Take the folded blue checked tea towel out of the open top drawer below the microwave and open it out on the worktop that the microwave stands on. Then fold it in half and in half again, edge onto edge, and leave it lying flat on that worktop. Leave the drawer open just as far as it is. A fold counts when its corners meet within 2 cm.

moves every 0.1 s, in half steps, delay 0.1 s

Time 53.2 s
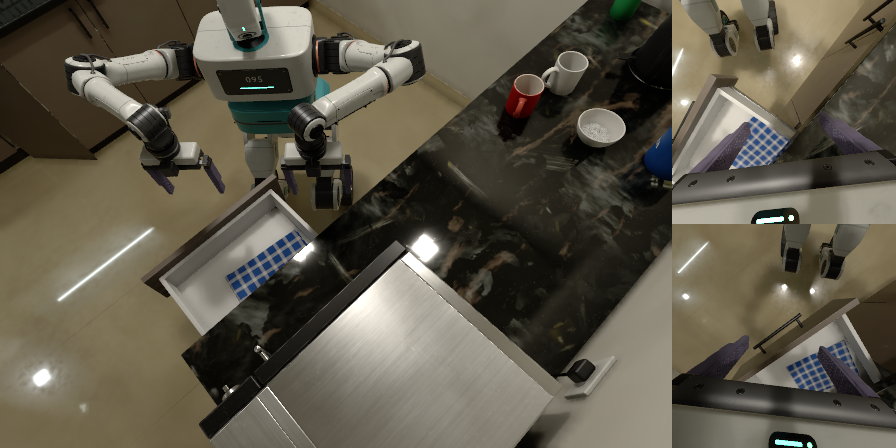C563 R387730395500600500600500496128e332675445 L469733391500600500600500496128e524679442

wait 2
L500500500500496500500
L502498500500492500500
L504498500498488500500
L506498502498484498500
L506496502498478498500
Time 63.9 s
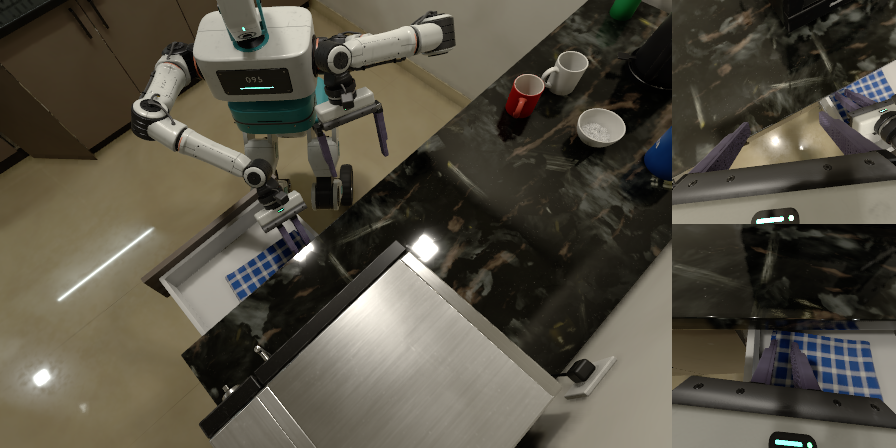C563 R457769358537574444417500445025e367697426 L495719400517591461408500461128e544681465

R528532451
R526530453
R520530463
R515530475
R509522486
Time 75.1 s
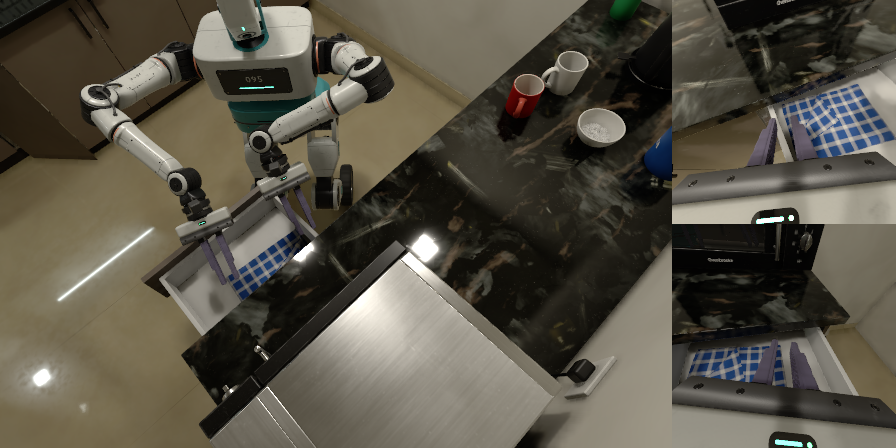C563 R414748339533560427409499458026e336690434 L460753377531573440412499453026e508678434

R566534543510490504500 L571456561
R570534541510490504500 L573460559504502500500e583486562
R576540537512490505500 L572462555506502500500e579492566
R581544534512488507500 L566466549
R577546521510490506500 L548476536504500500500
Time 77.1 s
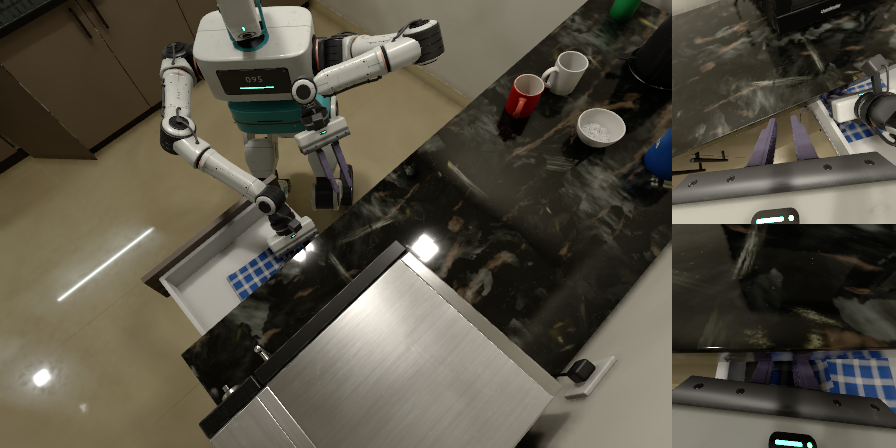C563 R462780347537574444417500445026e377710425 L483739396529577443411500455026e535677455

R500500500500500500490
R500502500500498502500
hold
R500500500500500500492
R500500500500500500492
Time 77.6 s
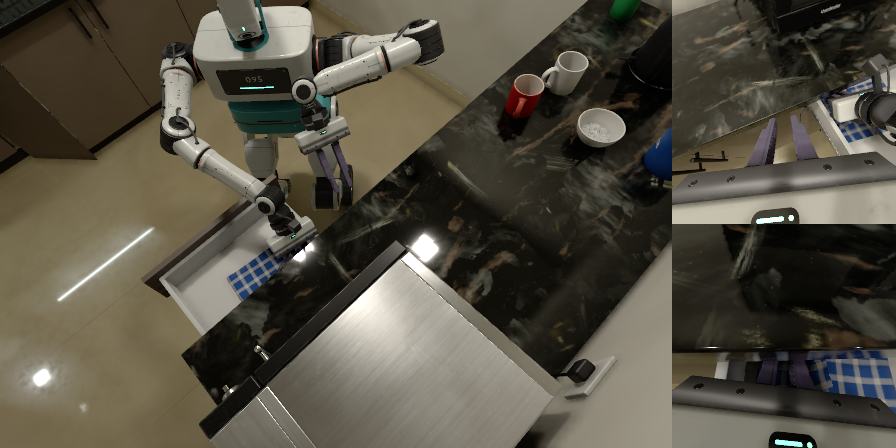C563 R462780347537574444417500445007e377710425 L483739396529577443411500455026e535677455

R500502500500500500495
hold
hold
hold
hold
hold
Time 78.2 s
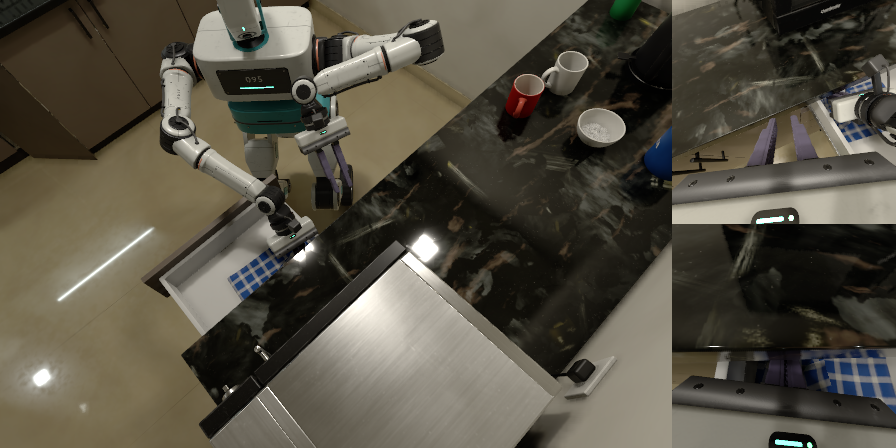C563 R462780347537574444417500445002e377710425 L483739396529577443411500455026e535677455

hold
R480476505e480468501
R460452508e454450502
R440442503496502498500 L494500498
R430448497494504496500 L488500493
R416450488490508494500 L482502489500498500500
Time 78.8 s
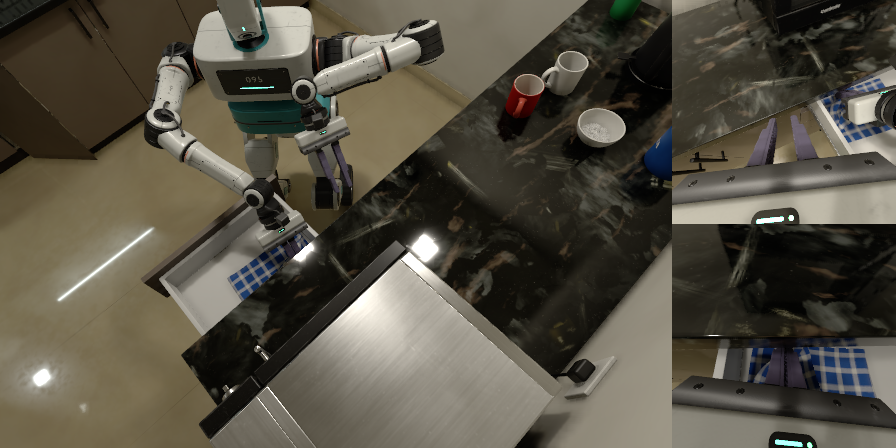C563 R452771347537573442416500446002e364699426 L482739395529577443411500455026e534677454

R407450484486510493500 L477504487
R403452480486510491500 L471504485500498500500
R405452476486510491500 L465506478
R405452468486512493500e433484523 L453508470498498500500
R408452462488514495500e445484524 L442512459496498500500
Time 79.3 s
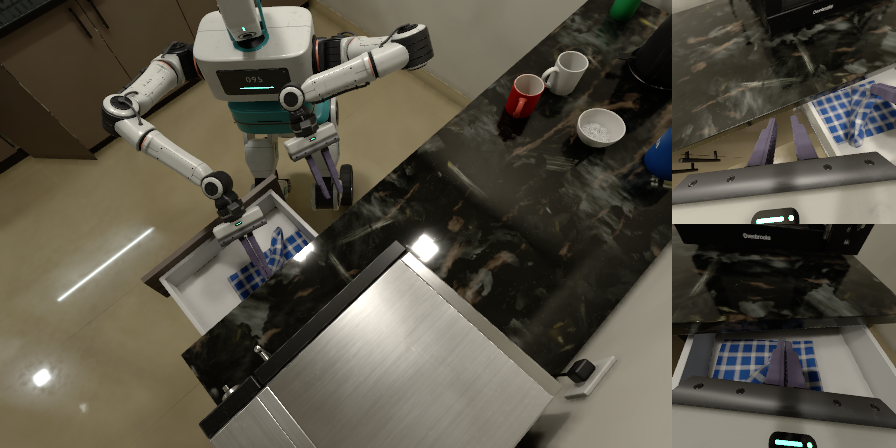C563 R426757342537561430411500454002e341692431 L474741391530577443411500454026e524674446

R410452458490514496500e453488522 L430516451496498498500
R414454456490514496500 L424524445496498498500
R435466465492510498500 L426540443496500498500e414514452
R461478478494506500500 L436558443e424526457
R480488489 L459572440496502500500
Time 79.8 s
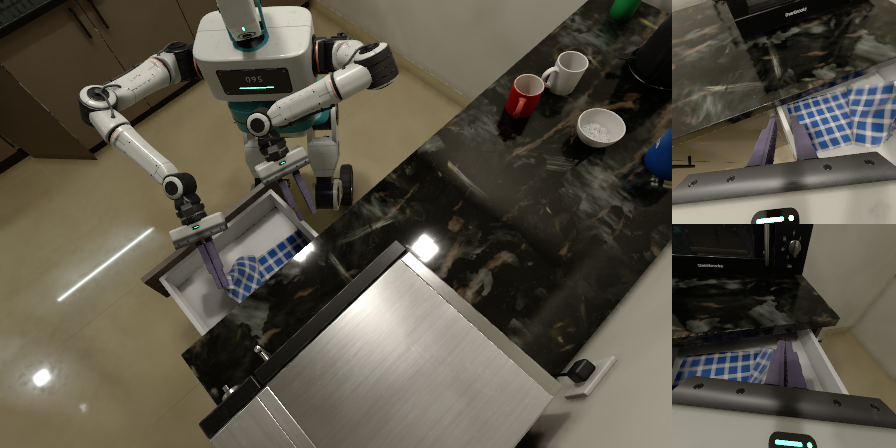C563 R405745332531554421407500464002e331691436 L455748376533574442412501452026e500677432

R494496496 L481580437
L511578432
L531568435
L526540459
L511514486
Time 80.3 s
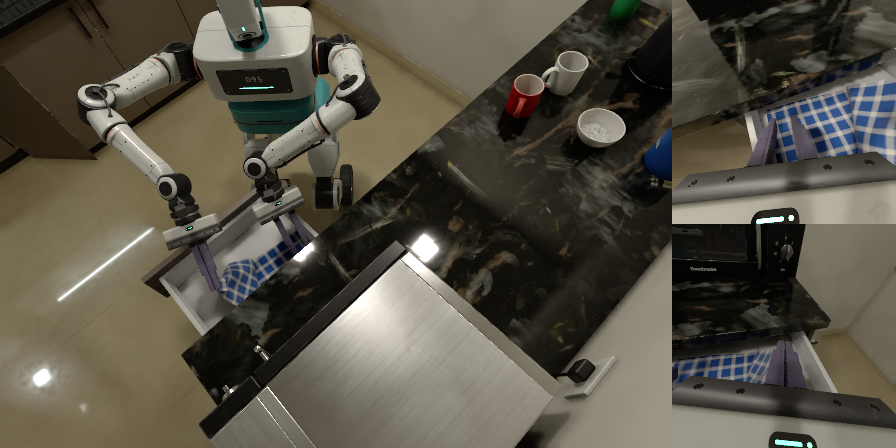C563 R403744331530553421406499465002e331690436 L455768359533574441412501452026e496689425

L504500500498500500500
L502500500
L504502494
L523516473
L540532450
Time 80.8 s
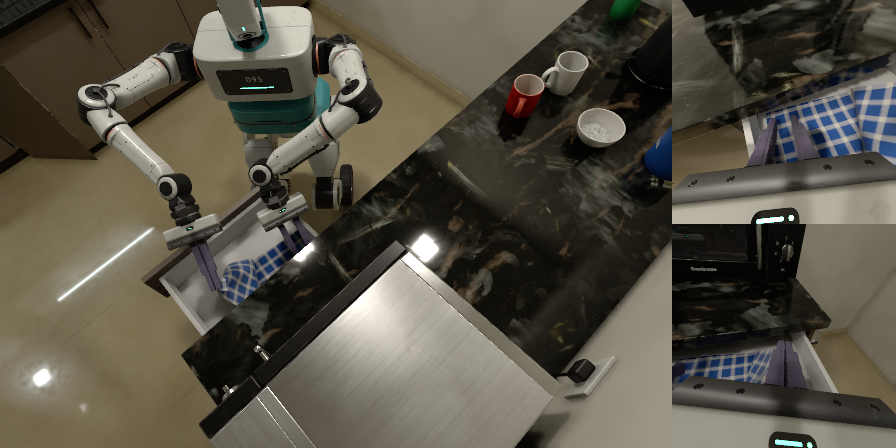C563 R403744331530553421407499464002e331691436 L456769357533573440412500452026e498691425

L538542454e510526492
L525540471e504520494
L513528487
L504520494
L500512498
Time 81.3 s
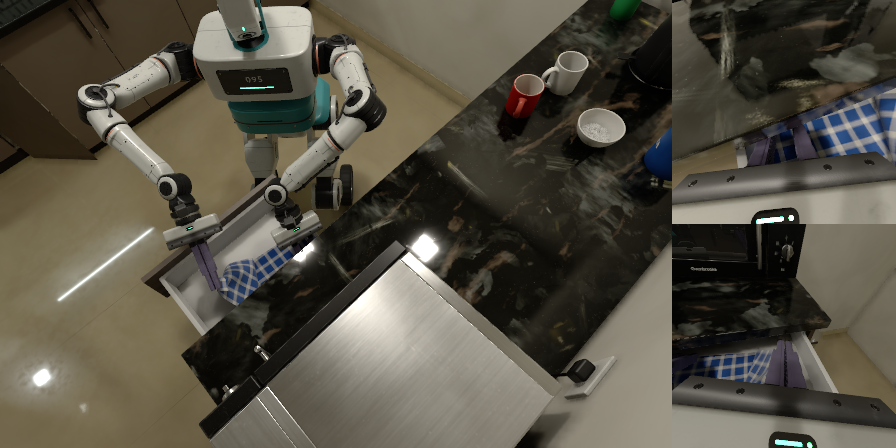C563 R403744331530553421407499464002e331691436 L463779349533573440412500452026e499696423

L498508502
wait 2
L500500500
hold
L500500500500500500474
L500500500502502500500
L500500500502502498500
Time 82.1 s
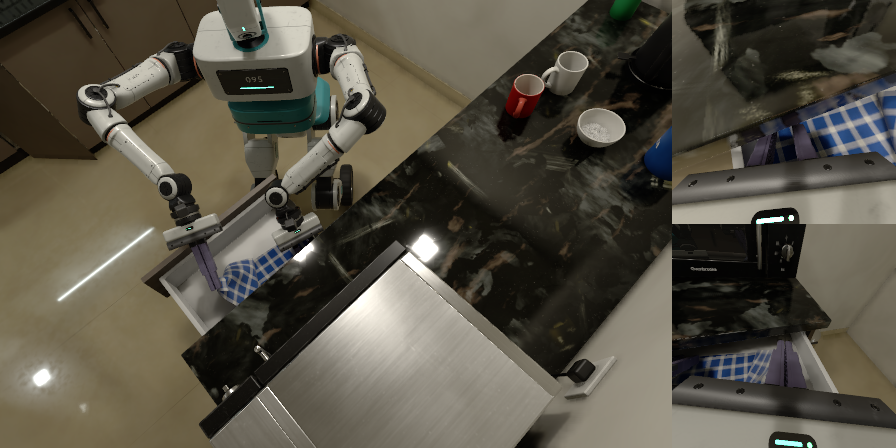C563 R403744331530553421407499464002e331691436 L463780349533573440412500452026e499697423

L500500500500500500500
L500500500498498502500
hold
hold
L500500500500500500515
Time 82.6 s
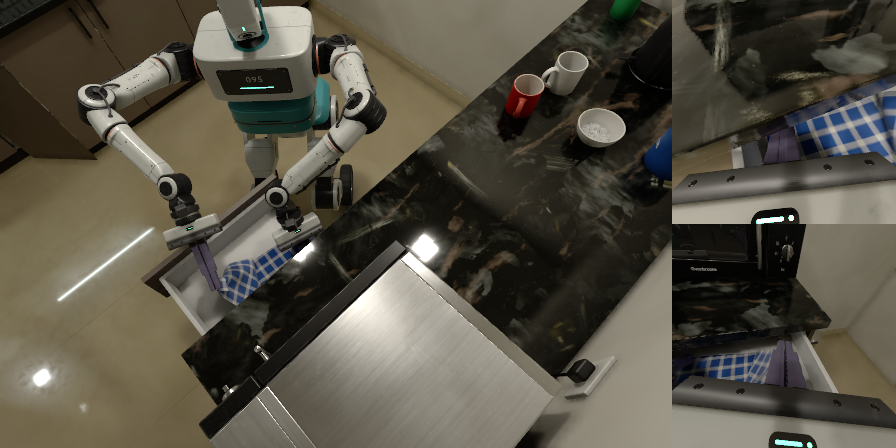C563 R403744331530553421407499464002e331691436 L463780349532573440412500452000e499697423

hold
hold
hold
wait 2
L500498500500500500514
hold
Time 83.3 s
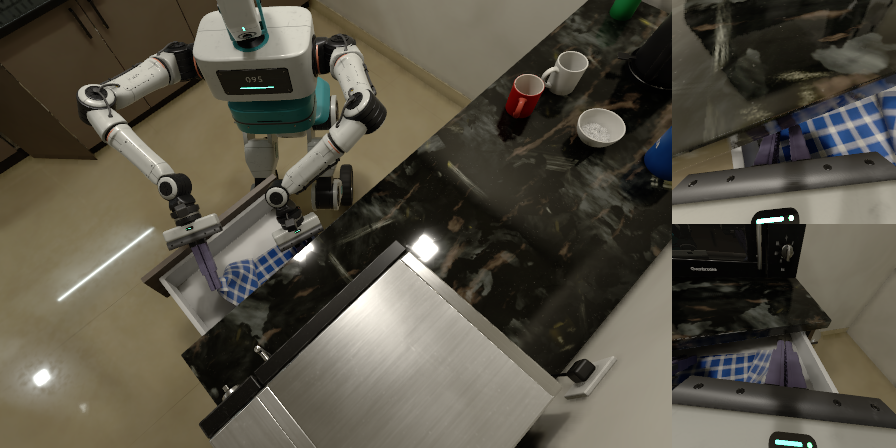C563 R403744331530553421407499464002e331691436 L463780349532573440412500452015e499697423

L500498500500500500503
L500494500
L500490500500500500494
L500496500
L500504500
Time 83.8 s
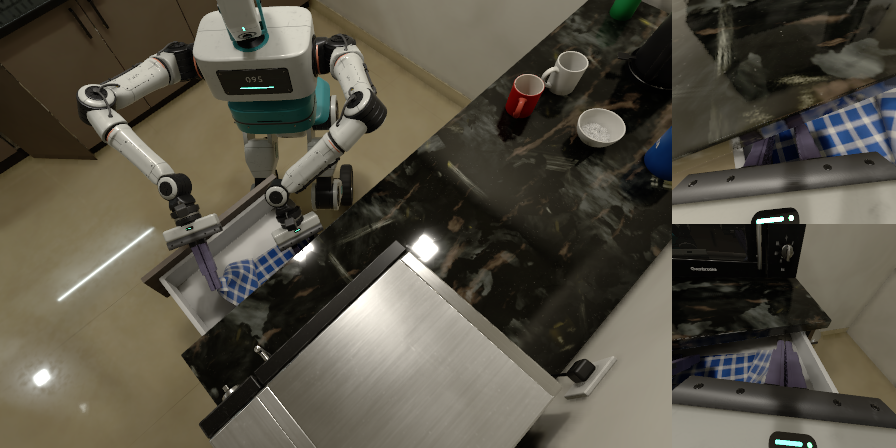C563 R403744331530553421407499464002e331691436 L463779349532573440412500452032e499696423

L500510500
L500508500
L500504500
hold
hold
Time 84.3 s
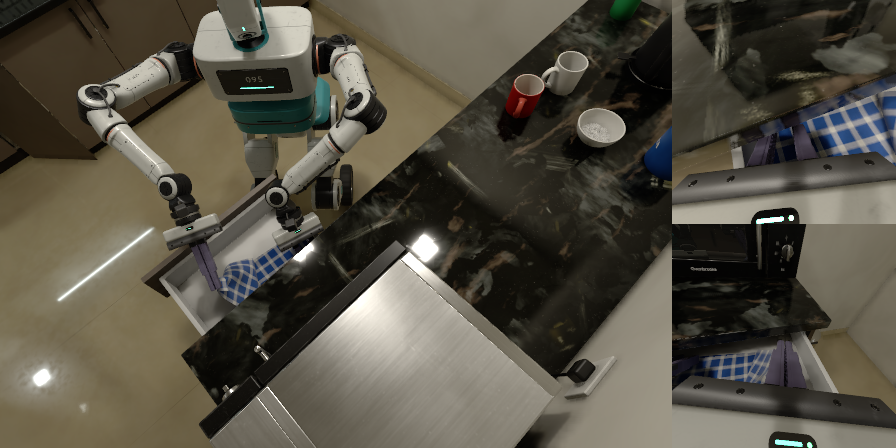C563 R403744331530553421407499464002e331691436 L463780349532573440412500452026e499697423

L500500500502502498474
hold
hold
L500500500498498502500
hold
hold
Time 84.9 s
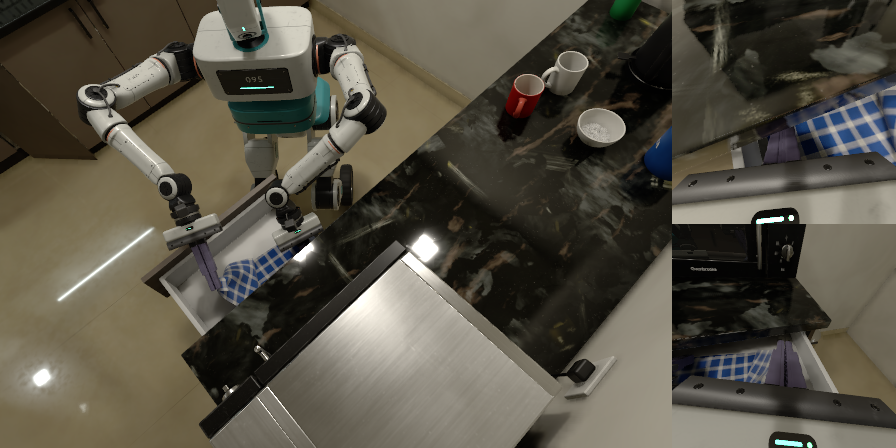C563 R403744331530553421407499464002e331691436 L463780349532573440412500452000e499697423

hold
hold
hold
L500500500500500500515
hold
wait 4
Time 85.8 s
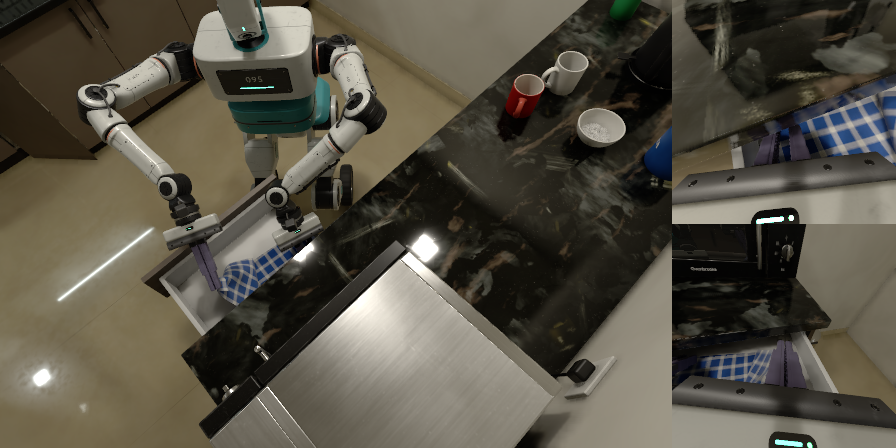C563 R403744331530553421407499464002e331691436 L463780349533573440412500452015e499697423

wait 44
L500498500500500500514
hold
hold
hold
hold
hold
L500498500500500500503
